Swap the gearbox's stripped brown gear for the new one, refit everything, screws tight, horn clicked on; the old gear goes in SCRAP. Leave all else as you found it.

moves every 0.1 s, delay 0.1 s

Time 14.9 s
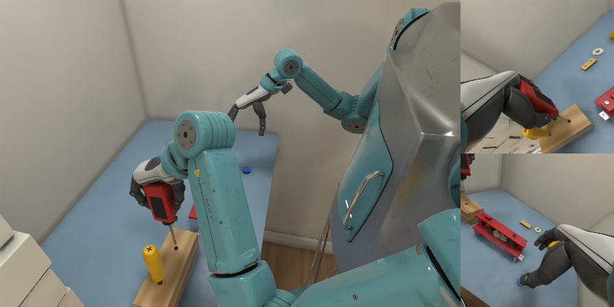C540 R508619416500595467401506516070t515504624i524590626m507589625e593612426 L463605338500600500598500478036t515482624i524431626m505431625e507600278

R497488493482499501500 L515458520e458451501
R496488492481499501500 L524473531500498500500e456440500
R495488492481498501500 L531486538500496499500e465441513
R496489492482498500500 L534492542500495499500e477448528
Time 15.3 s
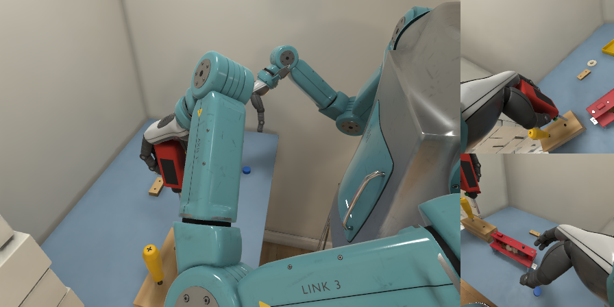C540 R507614412500582443401508511070t515504624i524590626m507589625e589613424 L472592350499600500598501481036t515481624i524431626m506431625e491578281

R496489492482498500500 L535492544500496499500e487454537
R496488491481498501500 L535492543500497499500e496460543
R495489490481498501500 L535492543501497499500e503464546
R495489491482499501500 L534492543501497500500e509464547
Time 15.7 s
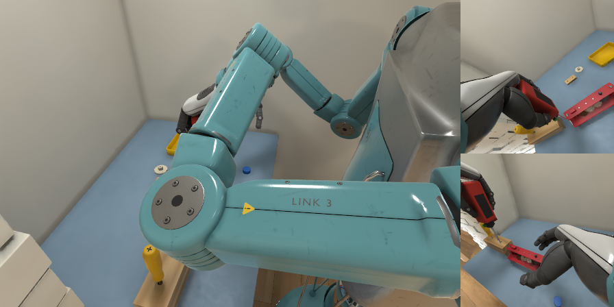C540 R505608407502564423401510506070t515504624i524590626m507589625e585614421 L487589368500600500599500486036t515481624i524431626m506431625e489561299

R496489491482499500500 L531492539500497500500e512467542
R496489491481498500500 L525493531e512473532
R495490490481498501500 L516496520e509483520
R495489489481498501500 L507497508501500500500e504492508
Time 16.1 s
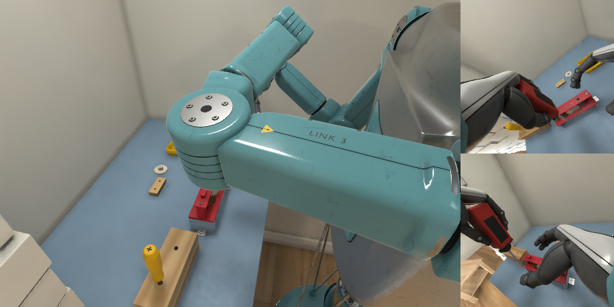C540 R503602403504540408401510500070t515504624i524590626m507589625e581615417 L497587382500600499599500489036t515481624i524431626m506431625e493549313

R495489489482498501500e499502494 Le501498501
R495490489482498501500e501501497 L500499500
R496492491483499500500e500502494
R497493493487499500500e500502494 L500499500
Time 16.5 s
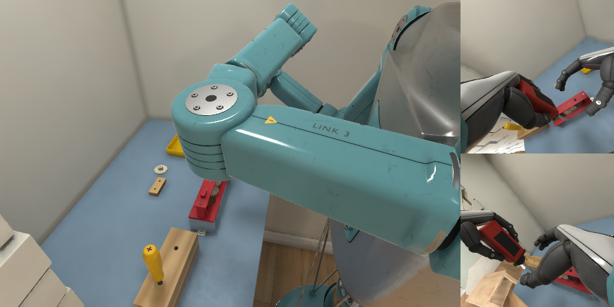C540 R501597398506515401401509495070t515504624i524590626m507589625e580616414 L498587382500600500599500489036t515481624i524431626m506431625e494549314

R498495495492499500500e501501497
R499498498496500500500e501500499
hold
hold
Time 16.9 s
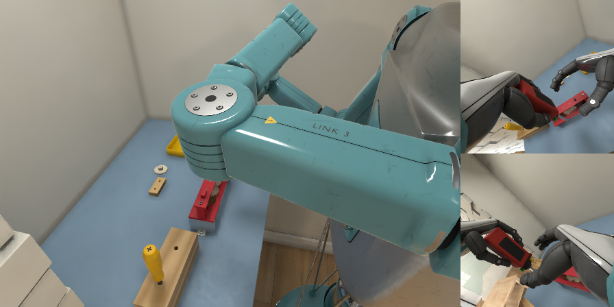C540 R501596397507507400401509494070t515504624i524590626m507589625e581616413 L498587382500600500599500489036t515481624i524431626m506431625e493549313

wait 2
R498500491500500498500e503500503
R495500483500499497500e505499506
R495500479500499497500
R496501479 L500499500
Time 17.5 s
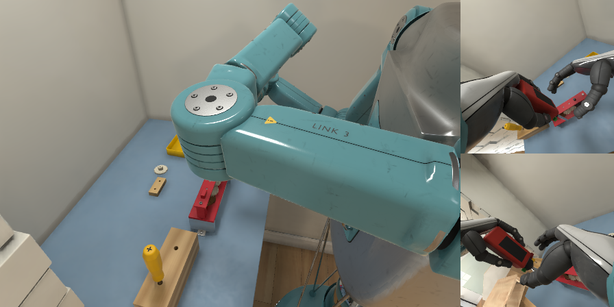C540 R499596392508507401401511493070t515504624i524590626m507589625e582616414 L498587382500600500599500489036t515481624i524431626m506431625e493549313

R497501481500500499500
R498500485e503501498
R499500491e503500502
hold
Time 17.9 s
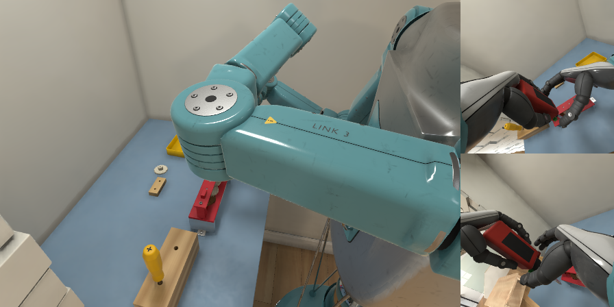C540 R498596385508507401401513493070t515504624i524590626m507589625e582616413 L498587382500600500599500489036t515481624i524431626m506431625e493549313

hold
hold
Rt500506500i500496500m500494500
Rt500512500i500490500m500489500
Rt500512500i500489500m500488500
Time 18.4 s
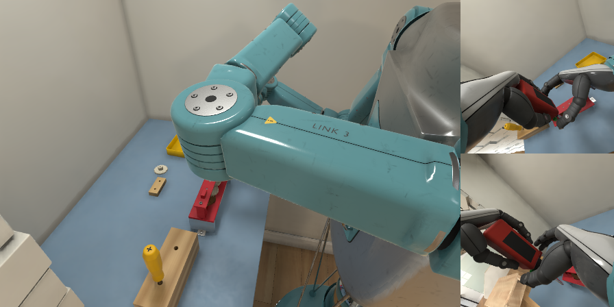C540 R498596385508507401401513493059t515510624i524585626m507583625e583616413 L498587382500600500599500489036t515481624i524431626m506431625e494549313

Rt500510500i500489500m500493500
Rt500499500i500501500m500499500
Rt501503500i500502500m500497499
Rt501508498i499500499m500495498
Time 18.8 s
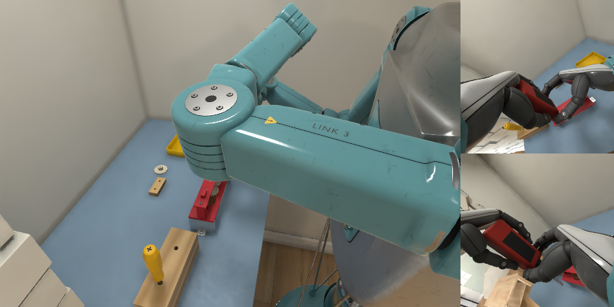C540 R498596385508507401401513493051t515515625i524580626m507581626e583616413 L498587382500600500599500489036t515482624i524431626m506431625e494549313

Rt501510498m499494498
Rt501513498i500494499m499490498
Ri500495500
Rt501511499i500495500m500494500
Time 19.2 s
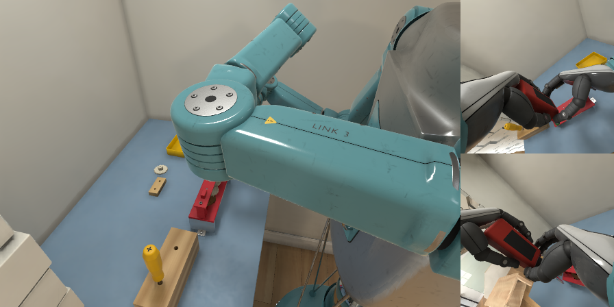C540 R498596385508507401401513493040t515520624i523574625m506575624e583616413 L497587382499600500599501490036t515481624i524430626m506431625e493549313

Rt501512499i500496500m500494500
Rt501512498m500493499
Rt500506499i500498500m500497499
Rt500500499i500501500m500501500
Rt500499500i500502500m500502500
Rt500499500i500503500m500502500
Rt500499500i500503500m500503500
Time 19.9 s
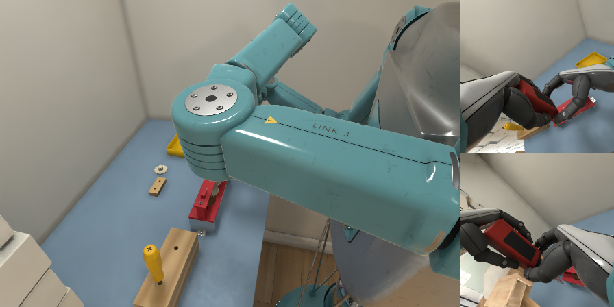C540 R498596385508507401401513493044t515516624i524575625m506576625e583616413 L498587382500600500599500489036t515481624i524431626m506431625e494549313

Rt500499500i500503500m500503500
Rt500492500i500509500m500509500
Rt501486500i500512500m500511500
Rt500489500m500509500
